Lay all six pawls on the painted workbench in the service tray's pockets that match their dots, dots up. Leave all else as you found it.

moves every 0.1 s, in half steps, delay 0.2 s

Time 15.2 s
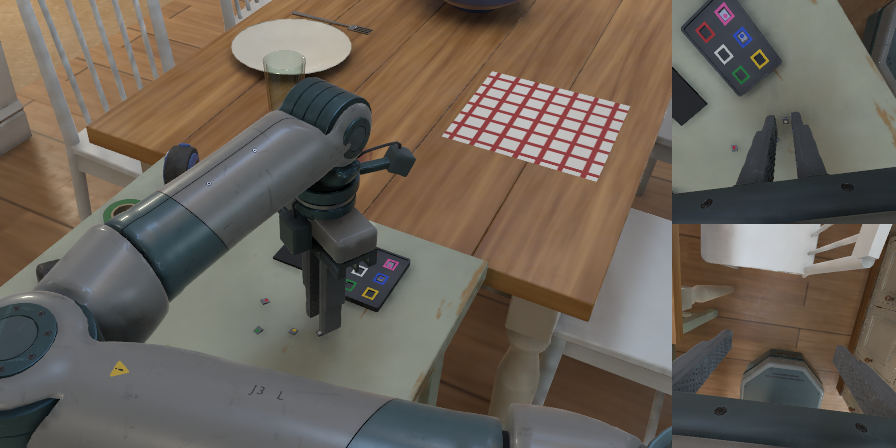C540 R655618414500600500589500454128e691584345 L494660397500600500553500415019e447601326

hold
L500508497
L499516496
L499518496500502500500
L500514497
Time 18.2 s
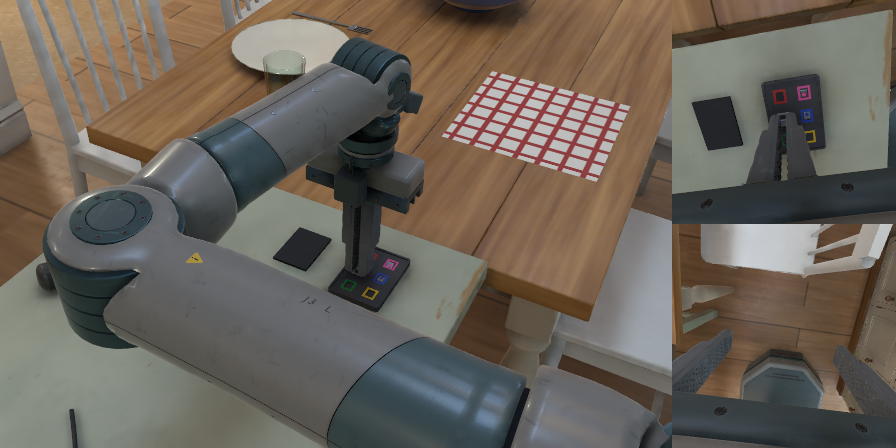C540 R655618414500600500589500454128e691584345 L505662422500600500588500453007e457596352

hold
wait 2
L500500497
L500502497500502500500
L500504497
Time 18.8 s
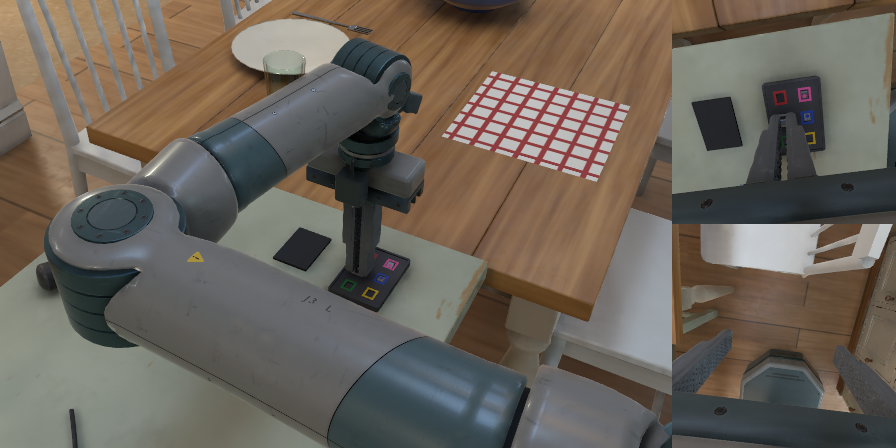C540 R655618414500600500589500454128e691584345 L505662422500600500589500454007e457596352

L500504497
L500504497
hold
hold
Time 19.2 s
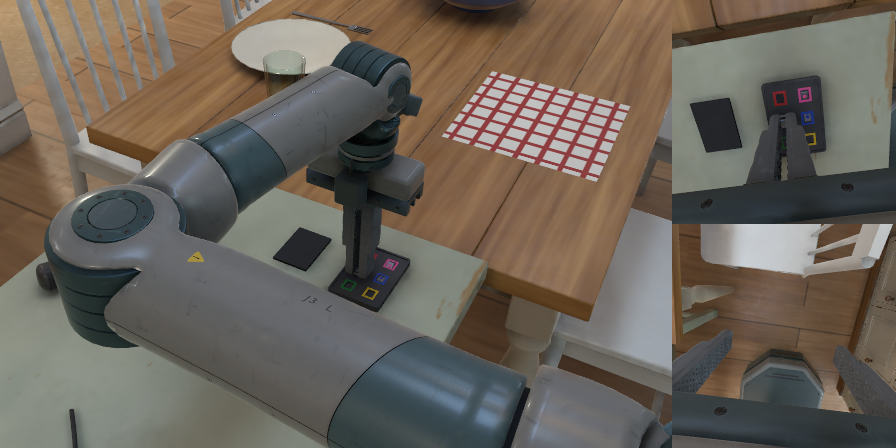C540 R655618415500600500589500454128e691584345 L505663422500600500588500453007e457596352

hold
L500498497500500500510
L500498497500500500503
L500494497
L500484497
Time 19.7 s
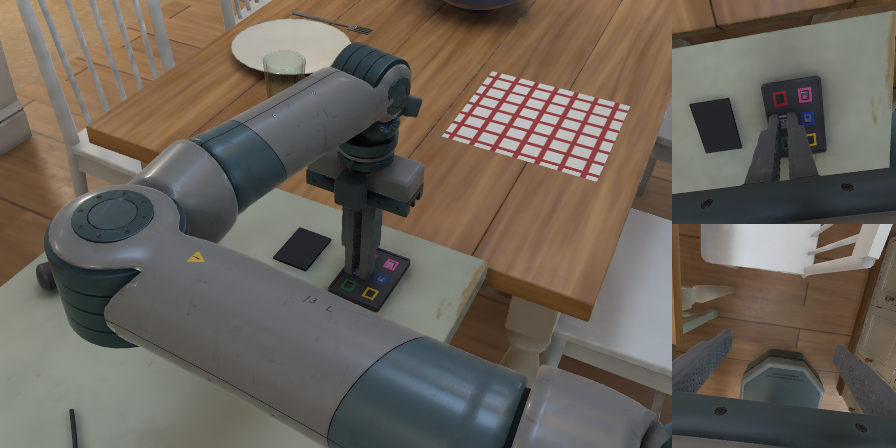C540 R655618414500600500589500454128e691584345 L505663422500600500588500453017e457596352

L496474491
L487468480
L470468460502502499500
L452474436500504500500e469514436
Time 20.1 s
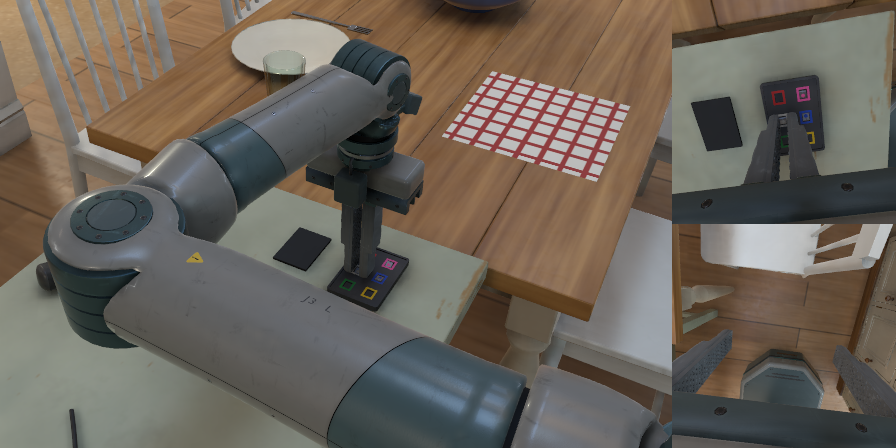C540 R655618415500600500589500454128e691584345 L505661422500600500588500453010e457596351

L437482417500506500506e462520413
L429492406500506500500e460522400
L429502406500506500500e463522395
L436510416500506500500
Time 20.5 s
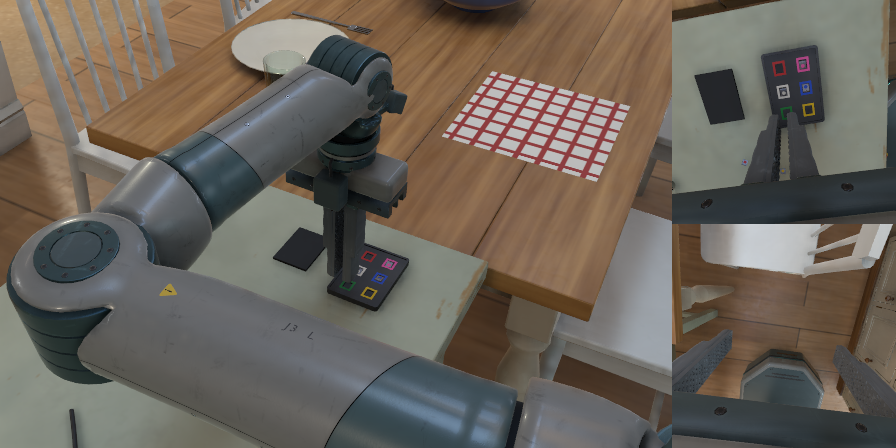C540 R655618414500600500589500454128e691584345 L497657412500600500587500451010e450599337

L452516433
L469518456498504501500
L482514473
hold
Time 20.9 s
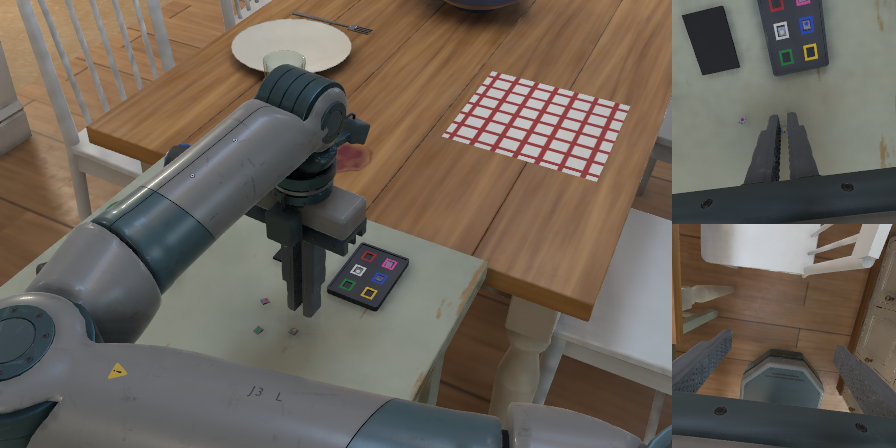C540 R655618414500600500589500454128e691584345 L487659399500600501586500449016e446601323

hold
hold
L500498497
hold
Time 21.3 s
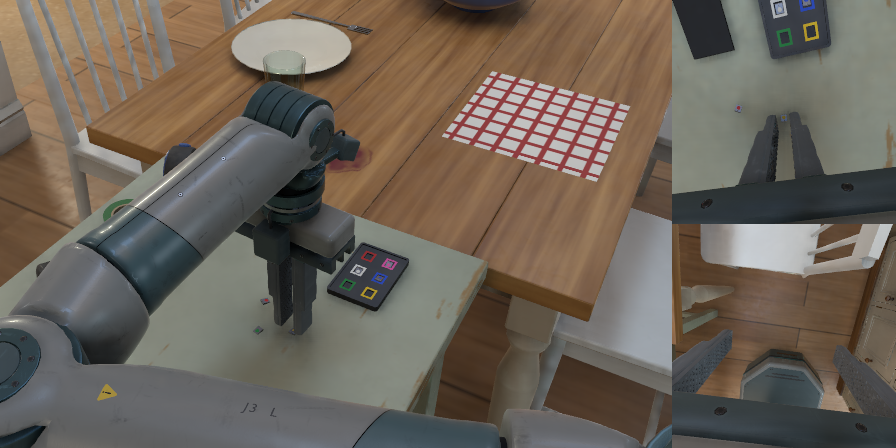C540 R655618415500600500589500454128e691584345 L485661397500600500585500448016e446601322

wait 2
L502508499500502500500
L502516499
L502518499
L502514499
hold
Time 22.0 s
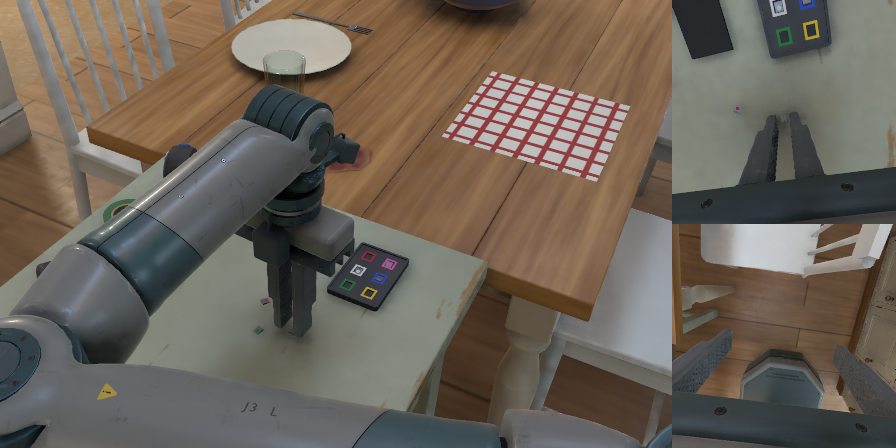C540 R655618414500600500589500454128e691584345 L485663397500600500585500447016e446601322

hold
hold
hold
L500498497502500499484
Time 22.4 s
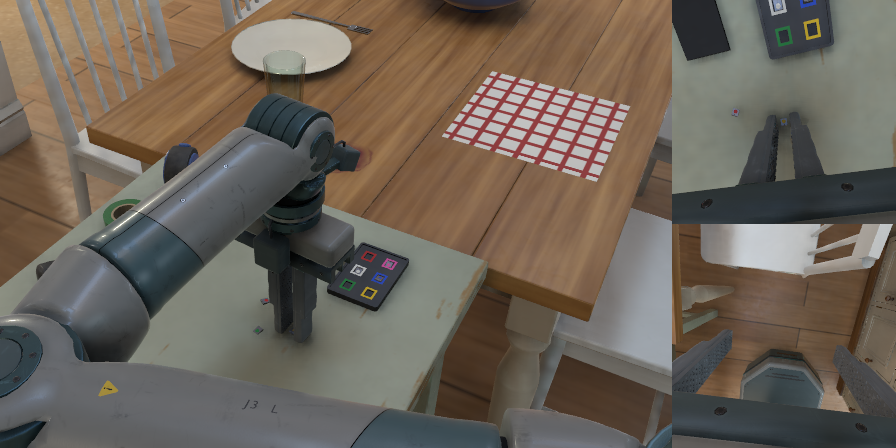C540 R655618414500600500589500454128e691584345 L485664397500600500585500447016e446601322

hold
hold
hold
hold
hold
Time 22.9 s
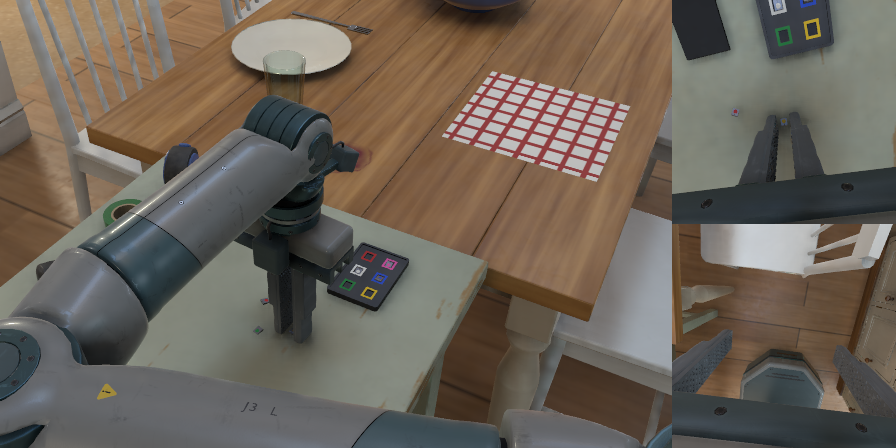C540 R655618414500600500589500454128e691584345 L485664397500600500585500447007e446601321

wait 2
L502494499
L502486499
L507476502
L516466508
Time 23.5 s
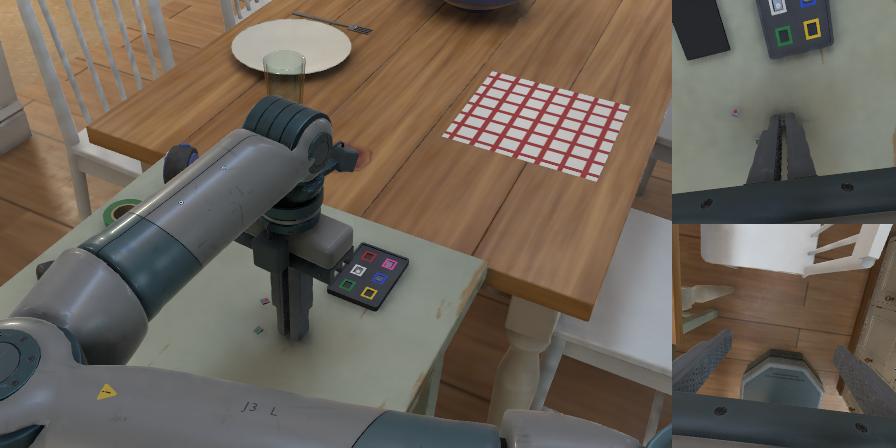C540 R655618414500600500589500454128e691584345 L485664397500600500585500447007e446601322

L534464519500498500500e511496544
L558466537500496500500e520492573
L579478551500494500500e528488594
L592490558500492500500
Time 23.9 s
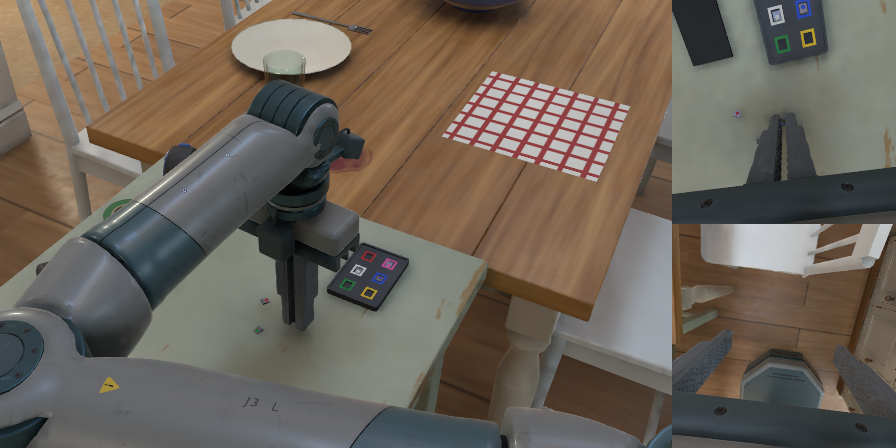C540 R655618414500600500589500454128e691584345 L489659399500600501585500448007e447600327

L589502555500492500500
L578514546500494500500
L558520534500494500500
L534520519
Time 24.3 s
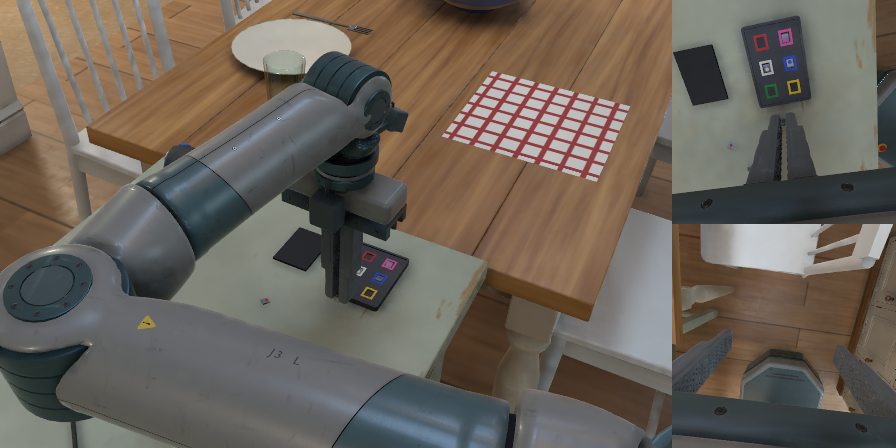C540 R655618415500600500589500454128e691584345 L502658409500600500587500451007e452598342

L516514508
hold
L503502498502500499500
hold
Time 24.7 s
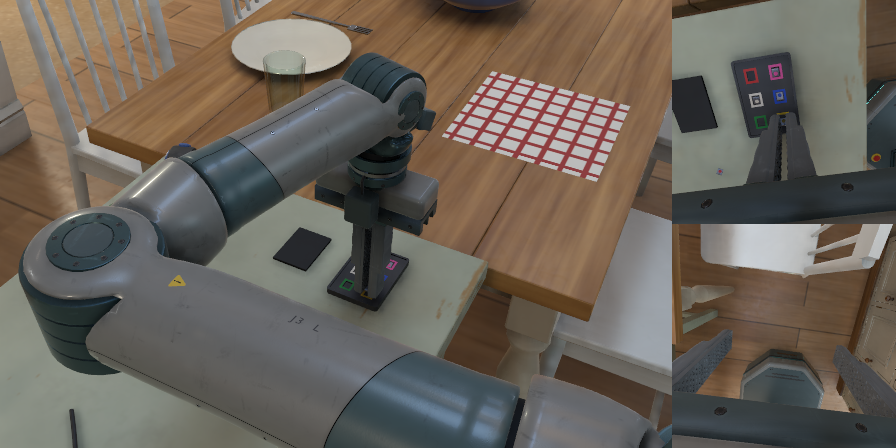C540 R655618415500600500589500454128e691584345 L508662412500600500588500453007e454597346

hold
hold
L499500498
L499502498
L499504498500498500500
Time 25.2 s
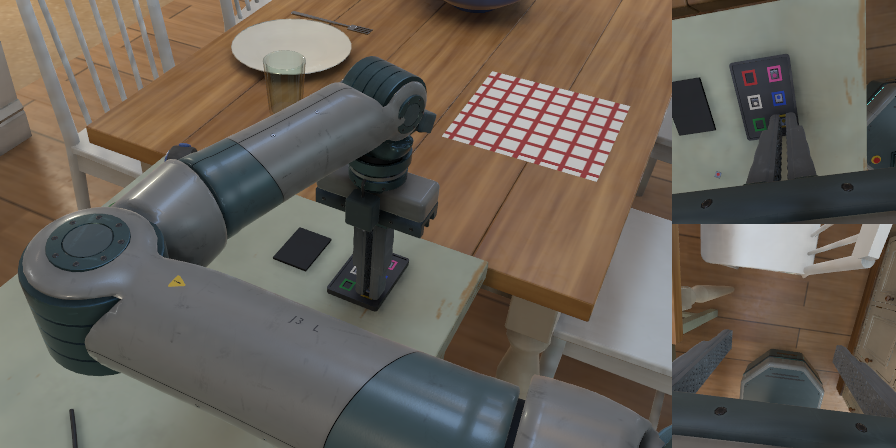C540 R655618414500600500589500454128e691584345 L508662412500600500588500453007e454597346

L499504498
hold
hold
hold
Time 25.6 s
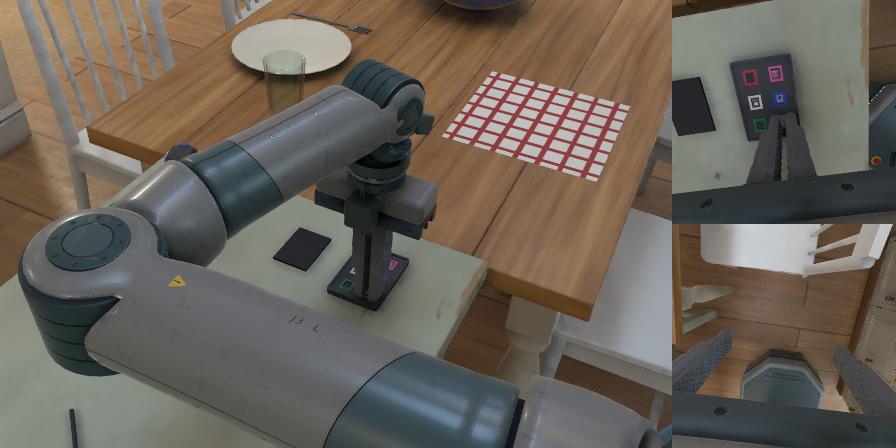C540 R655618415500600500589500454128e691584345 L508663412500600500589500454007e454597346

L500498497500500500510
L500498497500500500503
hold
L500488497
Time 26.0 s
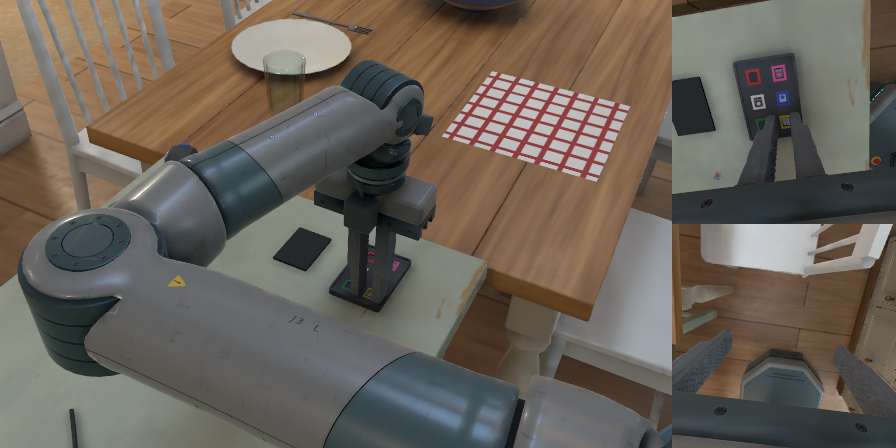C540 R655618414500600500589500454128e691584345 L508663412500600500589500454011e454597346

L498480497500502500500
L485470496500510500500
L466468495500520500500
L437472493500534500500
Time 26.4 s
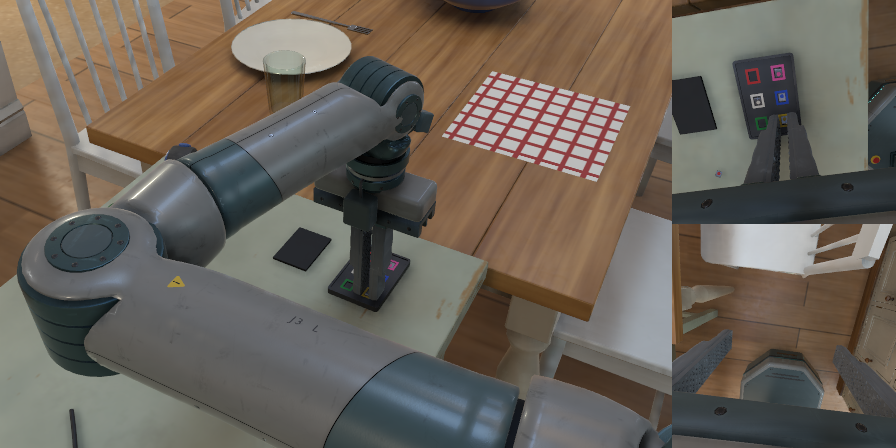C540 R655618415500600500589500454128e691584345 L507661412500600500588499452010e454597346

L410478490501544502509
L390488488501552502500e479512443
L382496487501556502500e478518441
L390506488500554500500e481514449
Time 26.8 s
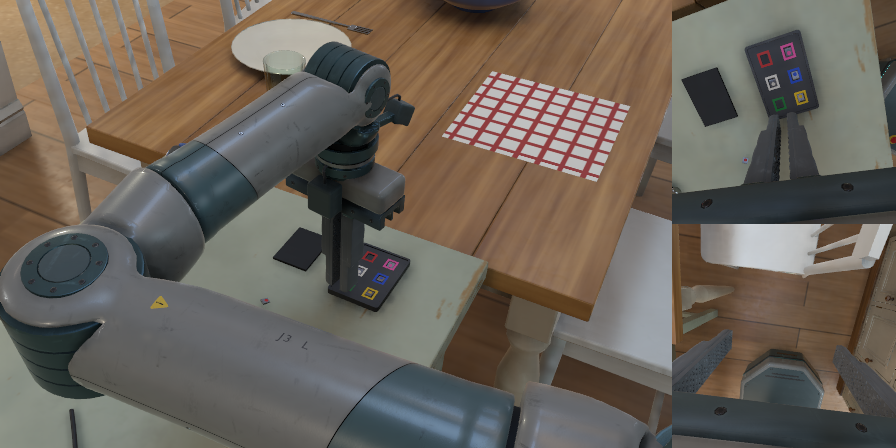C540 R655618414500600500589500454128e691584345 L495657411500600500576500434019e451598338

L408512487500548500500e487512460
L434516490501538502500e491506472
L460516493501528502500
L479510496
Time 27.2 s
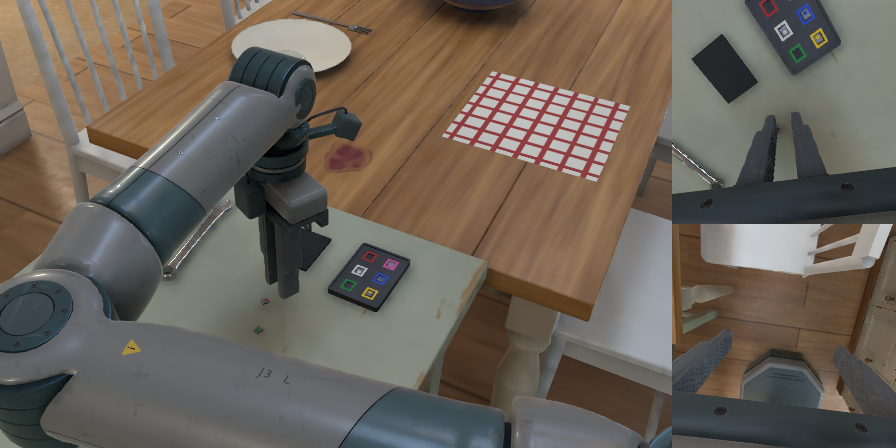C540 R655618414500600500589500454128e691584345 L479659410501600500555499416019e448600330

hold
hold
hold
hold
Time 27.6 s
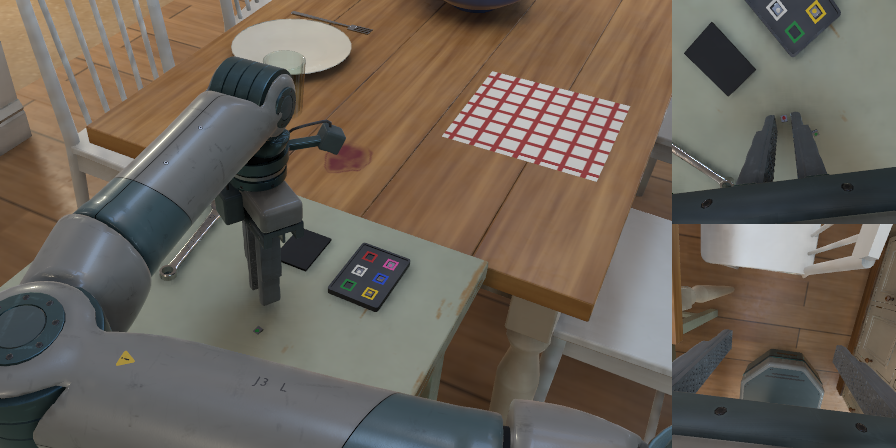C540 R655618415500600500589500454128e691584345 L476661409500600500549500413019e448600329

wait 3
L502496499
hold
hold
L503508498
L502516496
L502518496
L500514497
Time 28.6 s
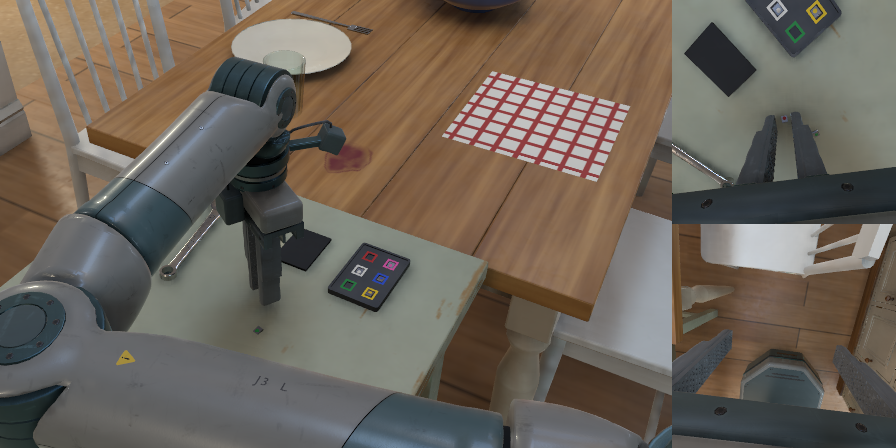C540 R655618414500600500589500454128e691584345 L476662410500600500549500413019e448600329

hold
hold
hold
L500498497
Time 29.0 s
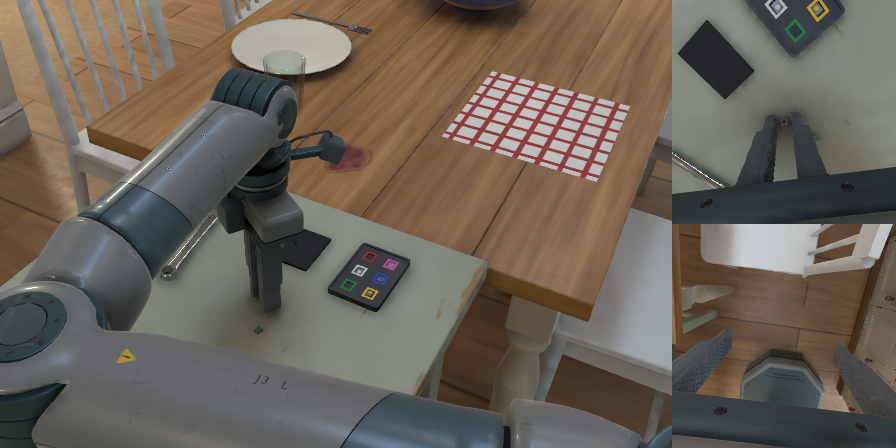C540 R655618414500600500589500454128e691584345 L476664410500600500549500413019e448600329

hold
hold
hold
L500498497
hold
hold
L502498499500498500481
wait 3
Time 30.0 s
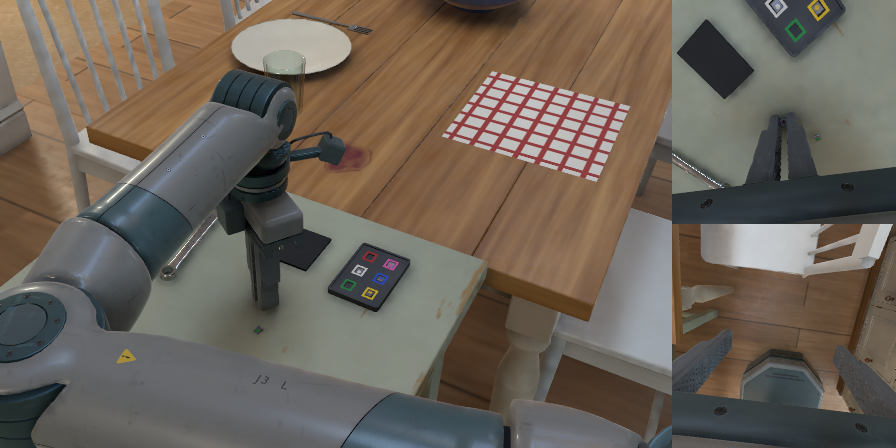C540 R655618414500600500589500454128e691584345 L476664410500600500549500413007e448600329

L500492497
L500486497
L506476501500496500500
L518468507500490500500
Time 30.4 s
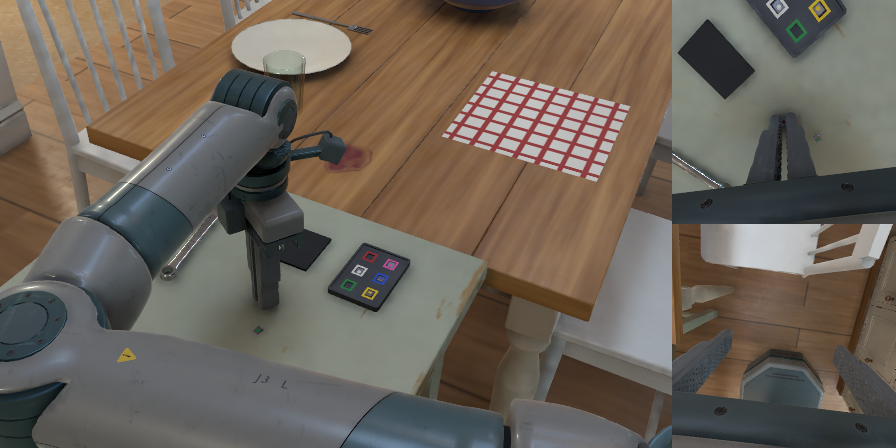C540 R655618415500600500589500454128e691584345 L476664410500600500549500413007e448600329

L539466521500480500500
L562468536500472500500
L583476550500464500500
L595484556500458500500
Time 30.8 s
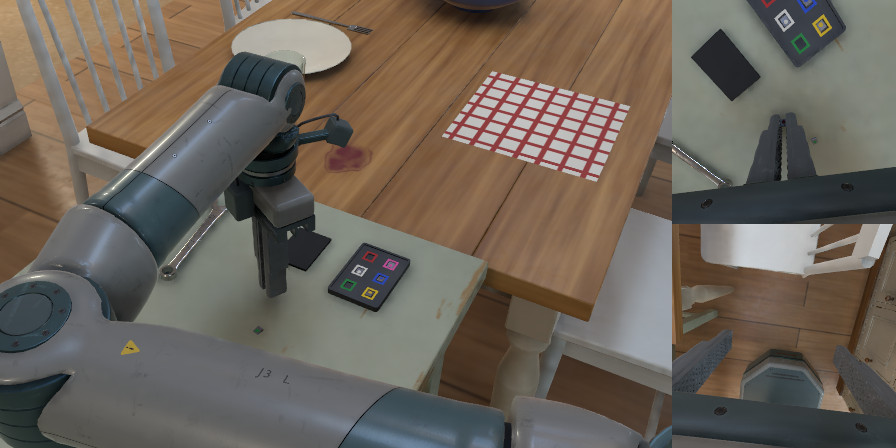C540 R655618414500600500589500454128e691584345 L481659412500600500557500418007e449599334

L602492558500456500500
L603500560502454499500
L597508555502456499500
L582516548502460499500
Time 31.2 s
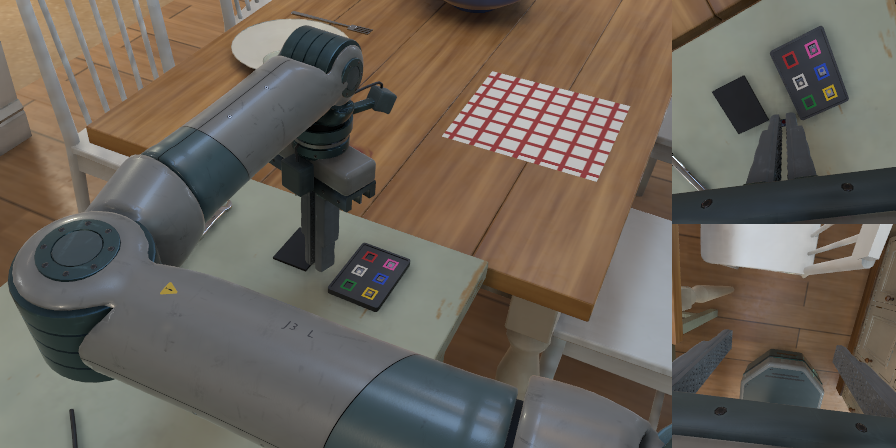C540 R655618415500600500589500454128e691584345 L497658422500600500575500434007e455597348

L561518534500468500500
L537518519500476500500
L518514507500484500500
L507506502
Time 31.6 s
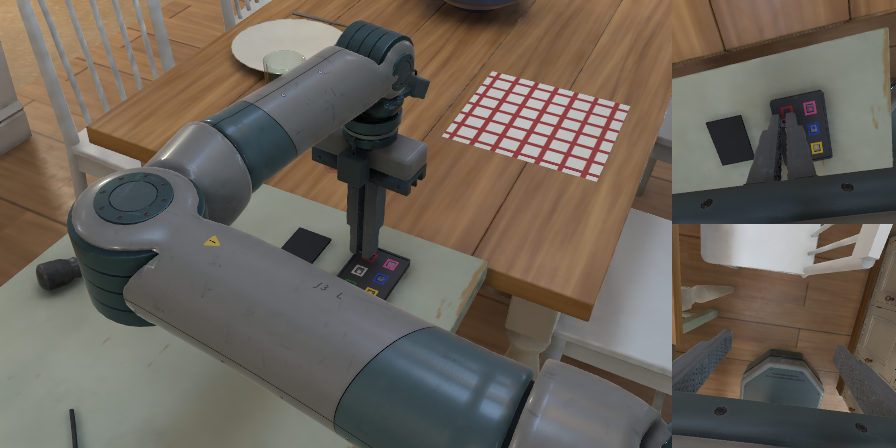C540 R655618415500600500589500454128e691584345 L508661429500600499587500450007e461596358

hold
hold
hold
hold
L501500494
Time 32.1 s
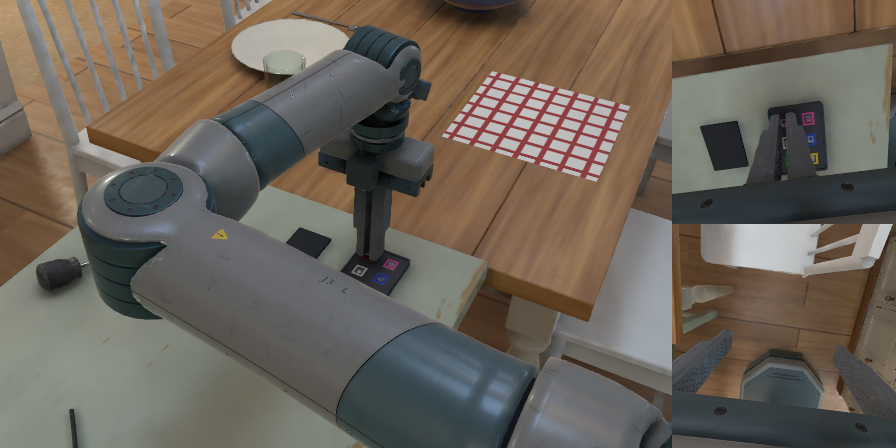C540 R655618414500600500589500454128e691584345 L509662430500600500588499453007e461596359

L502502493501502502500
L501504494
L501504494
L500504497
hold
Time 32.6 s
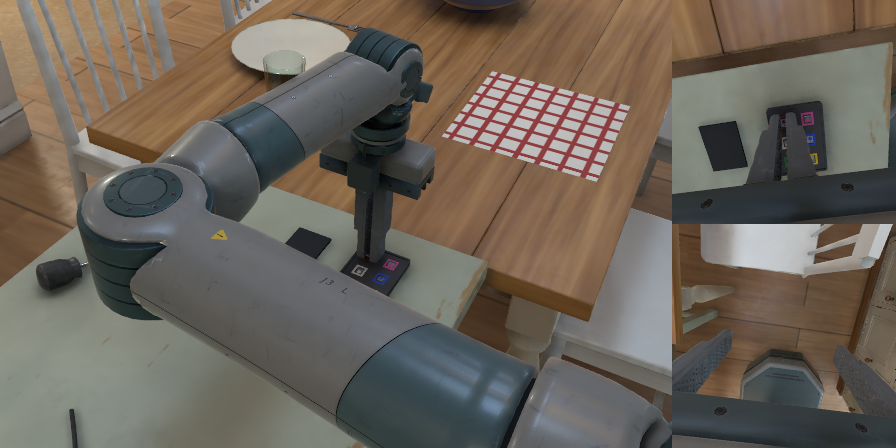C540 R655618414500600500589500454128e691584345 L509663429500600500588500453007e461596358

hold
L500498497
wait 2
L500498497500500500510
L500498497500500500503
L500494497
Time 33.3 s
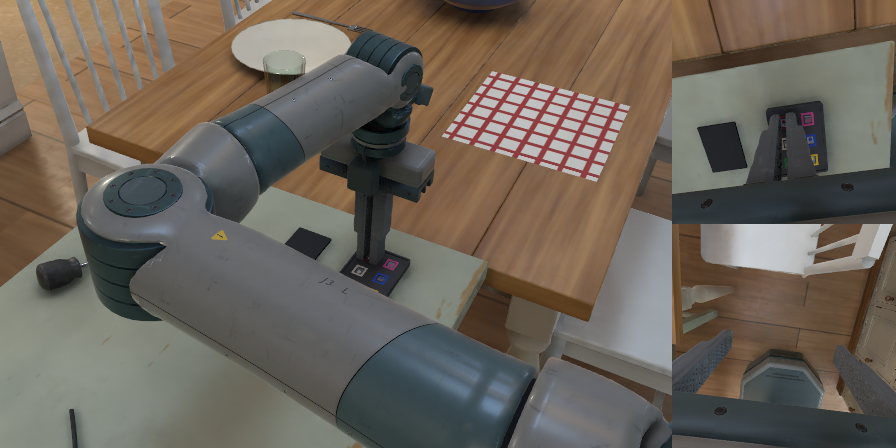C540 R655618415500600500589500454128e691584345 L509663429500600500588500453007e461596358

L500484497
L494474492500502500500
L481468479502504499500
L461470459502508499500
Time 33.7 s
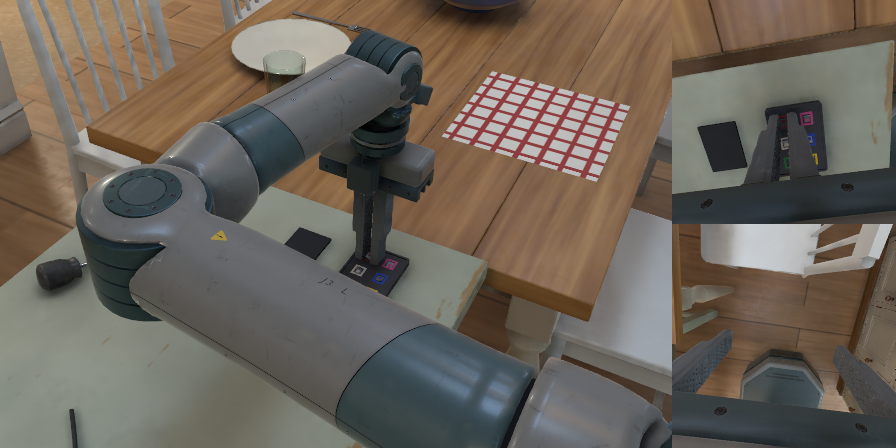C540 R655618415500600500589500454128e691584345 L509662429500600500588500453010e461596358

L437476437500512500500
Re494502502 L418482422500516500509e454516412
L408488412500518500500
L403494405500520500500
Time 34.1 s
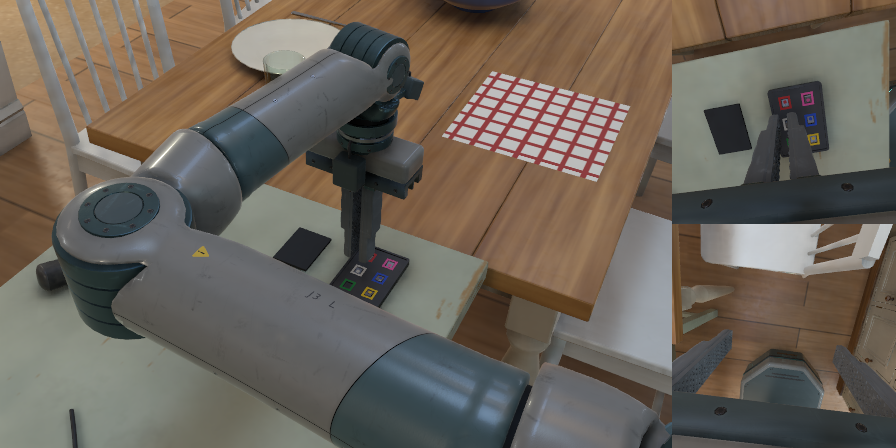C540 R655618415500600500589500454128e691584345 L502658422500600500586500448010e455596348

L402502404498520501500
L408506409498520501500e465522391
L418510419498518501500e474520407
L436514436500514500500e482516423
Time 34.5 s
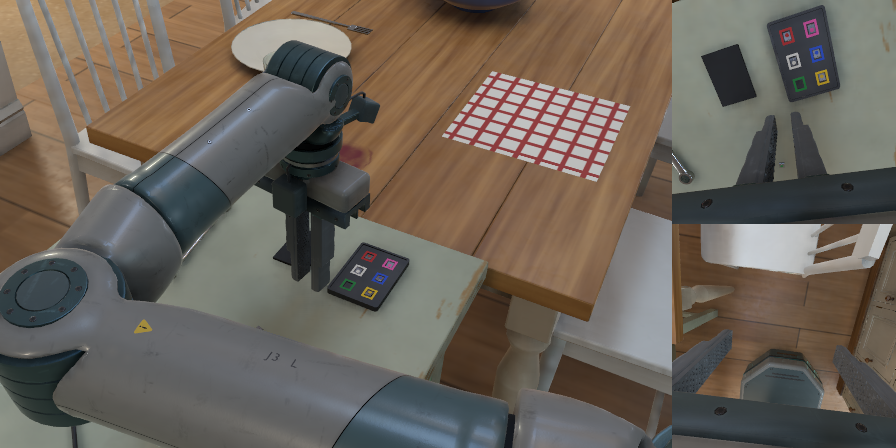C540 R655618414500600500589500454128e691585345 L486658408500600501579500439019e448600329

L457516457500510500500e490510450
L476512475
hold
L497502492
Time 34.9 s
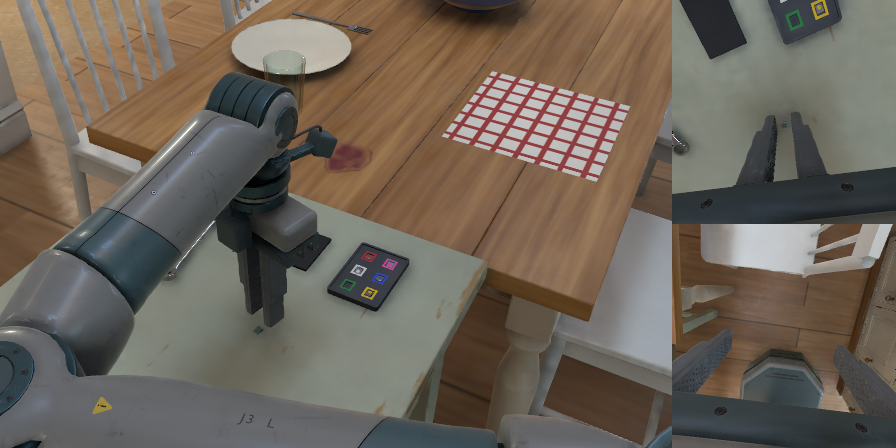C540 R655618414500600500589500454128e691584345 L476660398500600501574500433019e445602318

hold
hold
hold
L502508499
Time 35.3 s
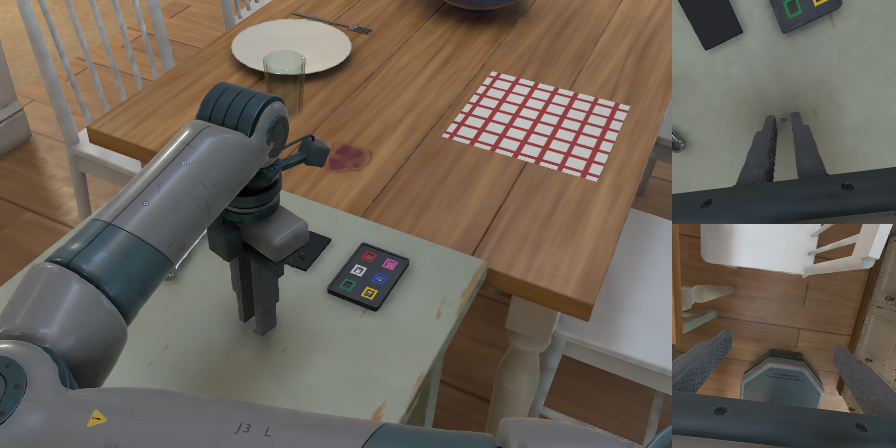C540 R655618415500600500589500454128e691584345 L475661397500600500574500433019e445602317

L500516500500498500500
L500518500
L500514500
hold
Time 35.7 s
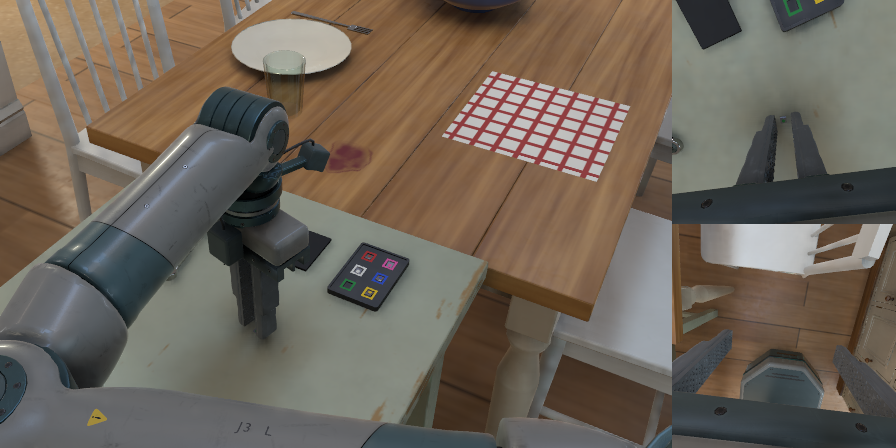C540 R655618415500600500589500454128e691584345 L475663397500600500575500433019e445602318

hold
hold
hold
L500498497500500500481
hold
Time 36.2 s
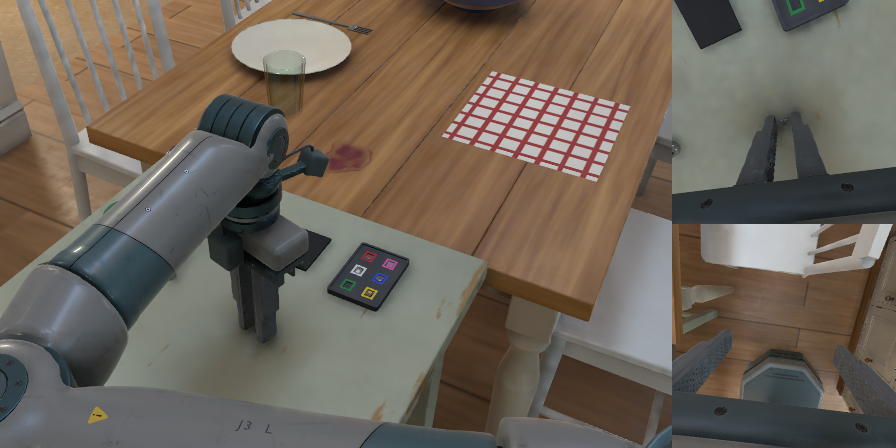C540 R655618414500600500589500454128e691584345 L475664397500600500575500433019e445602318

hold
hold
L500492497
L500486497
L508476501500498500500
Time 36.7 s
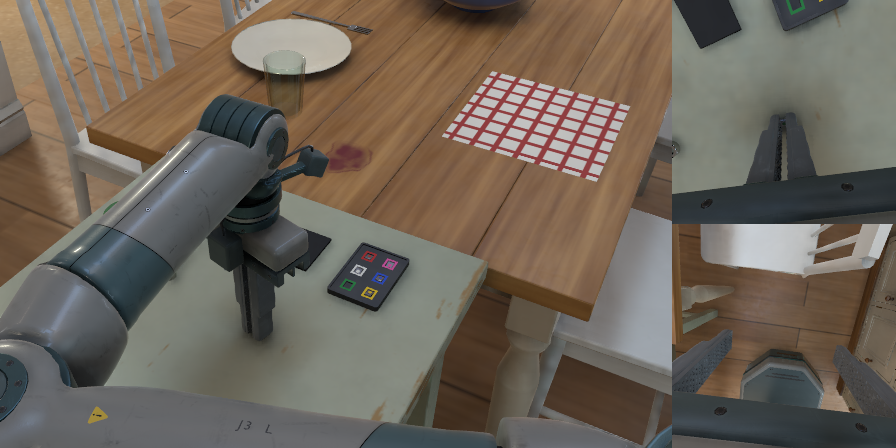C540 R655618414500600500589500454128e691584345 L475664397500600500575500433007e445602318

L520466510500494500500
L543462527500490500500
L569466545500484500500e518490577
L591478561498480501500e526488601
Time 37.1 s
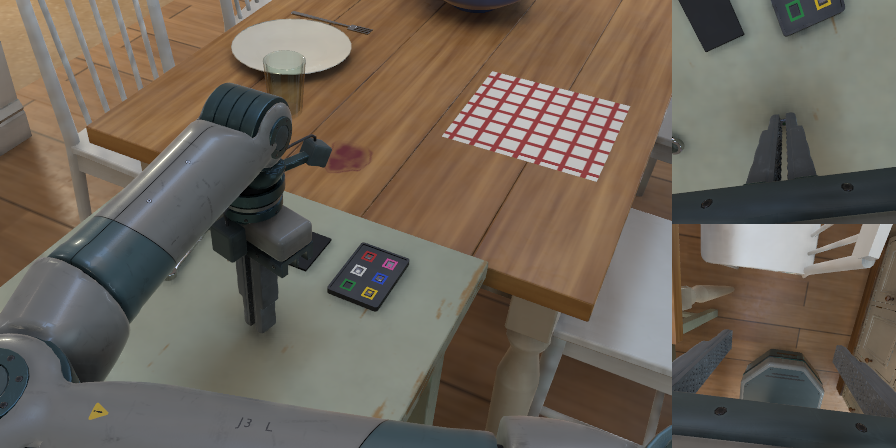C540 R655618414500600500589500454128e691584345 L478660399500600500576500435007e446601320

L606490570500478500500
L603504570500478500500
L590514560502480499500
L567520542502484499500
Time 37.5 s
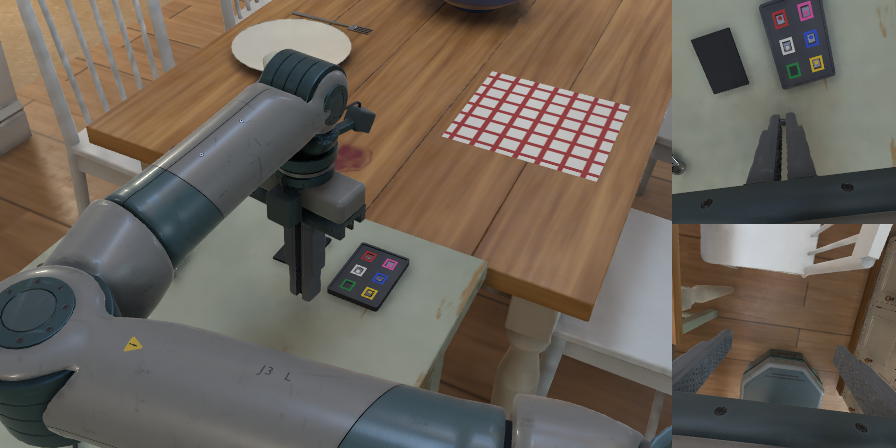C540 R655618415500600500589500454128e691585345 L493658410500600499583500445007e450599337

L541520524502486499500
L520514510
hold
hold
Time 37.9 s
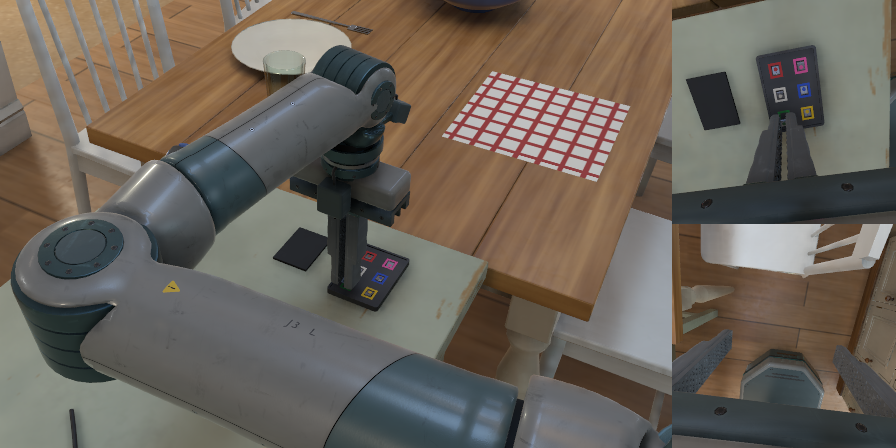C540 R655618415500600500589500454128e691585345 L501661416500600500588500452007e454597345

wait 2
L500500497
L500504497
L500506497
L500506497
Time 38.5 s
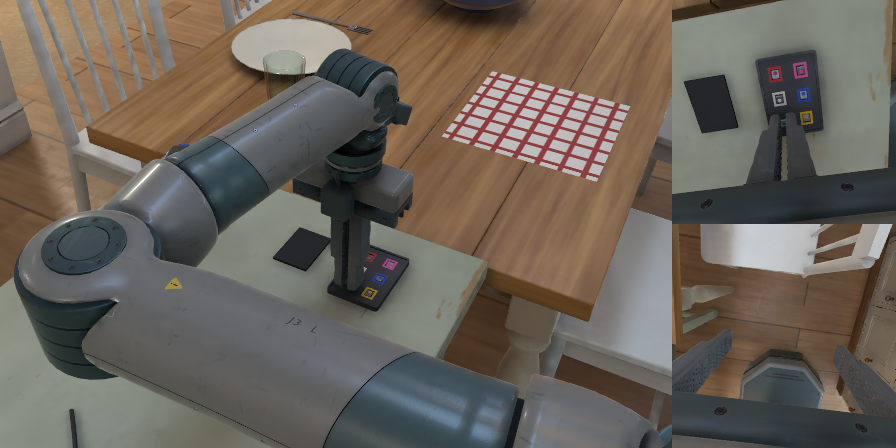C540 R655618414500600500589500454128e691585345 L502662416500600500588500452007e454597345

hold
hold
hold
L499500498500498500500
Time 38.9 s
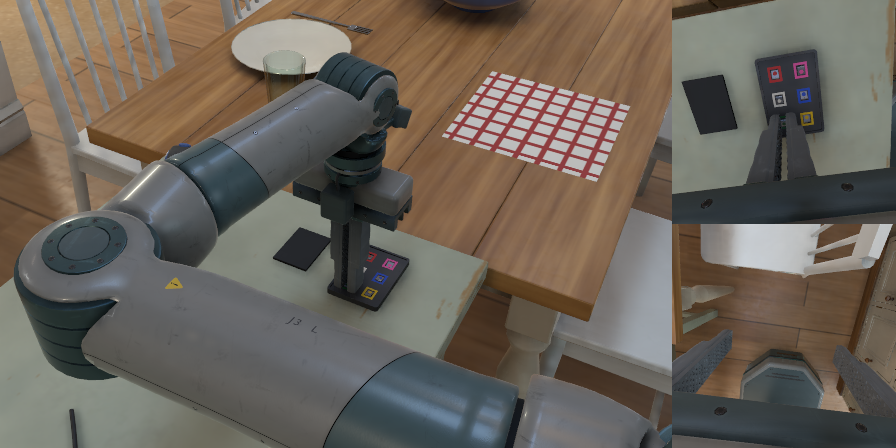C540 R655618414500600500589500454128e691584345 L502663416500600500588500453007e454597345

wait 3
L499500498
hold
hold
L499498498501500502510
L499498498501500502503
hold
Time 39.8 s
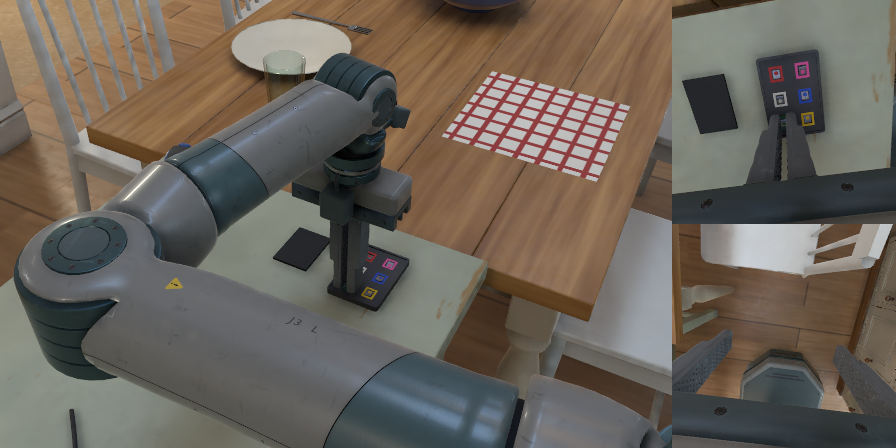C540 R655618414500600500589500454128e691585345 L501663416500600500588500453008e454597345

L500488497
L500472497
L502448499
L502426499500500500540
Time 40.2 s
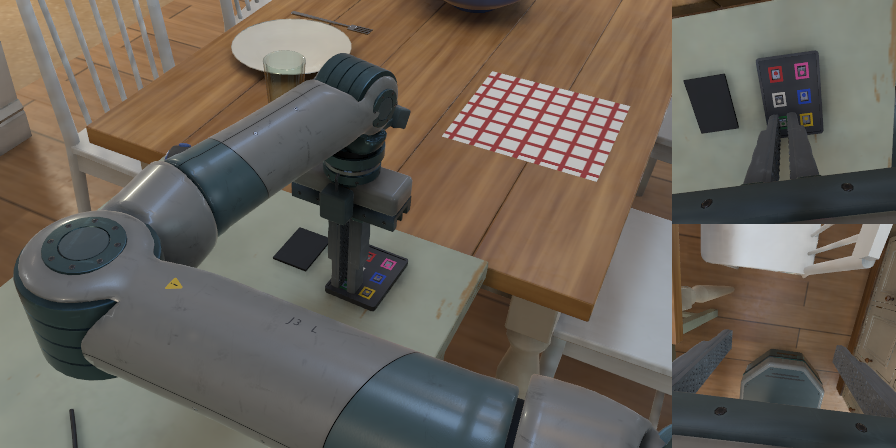C540 R655618415500600500589500454128e691585345 L501662416500600500588500453010e454597345

L502414499500500500540
L502414496500500500540
L502428496500500500540
L502444496500500500540
